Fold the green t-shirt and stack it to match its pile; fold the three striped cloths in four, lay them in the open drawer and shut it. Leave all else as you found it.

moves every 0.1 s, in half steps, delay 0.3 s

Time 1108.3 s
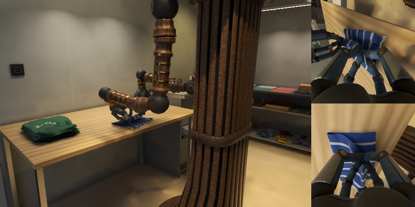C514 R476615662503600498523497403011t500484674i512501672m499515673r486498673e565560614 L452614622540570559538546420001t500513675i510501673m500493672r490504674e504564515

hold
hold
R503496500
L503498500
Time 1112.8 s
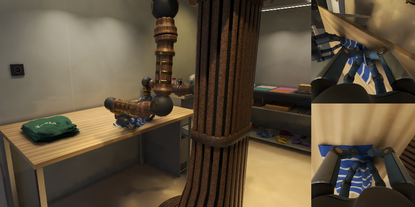C514 R484628667500600500524500403044t500468679i531500679m500531679r469500679e573562612 L460625616538567563536552423001t500513675i510502673m500493672r490504674e508564500

R504498508m500505500
Rm500505500
hold
Rm500501500
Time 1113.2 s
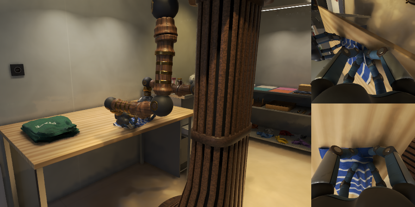C514 R485629669500600500524500403052t500464679i536500679m500536679r464500679e573562612 L460625616538567563536552423001t500513675i510502673m500493672r490504674e508564500

hold
R503500500m500499500
hold
hold
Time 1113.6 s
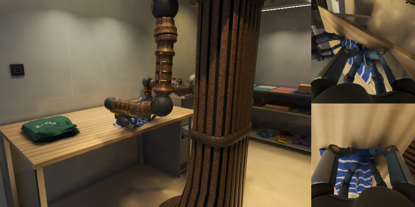C514 R485628669500600500524500403061t500460679i540500679m500541679r461500679e572562613 L460625616538567563536552423001t500513675i510502673m500493672r490504674e508564500

hold
R501484498
R501470498
R503468500
R502466501
R500456500 L504500501
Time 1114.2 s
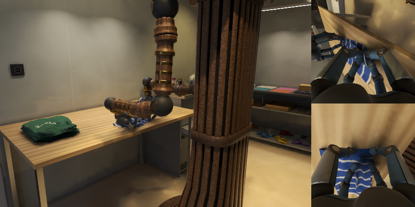C514 R485627669500600500524500403060t500460679i540500679m500540679r461500679e573562613 L460625616538567563536552423001t500513675i510502673m500493672r490504674e508564500

R498444499t500501500m500499500 L506500502
R498440499 L508500503
R499440502 L508500503
R499440502 L506500502
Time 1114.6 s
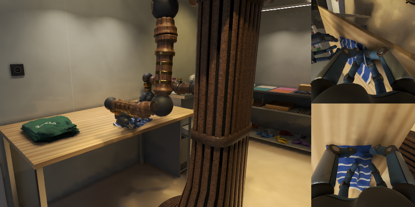C514 R485621669500600500524500403060t500460679i540500679m500540679r461500679e572562613 L460625616538567563536552423001t500513675i510502673m500493672r490504674e508564500

R500444500 L506500502
R500466500
hold
hold
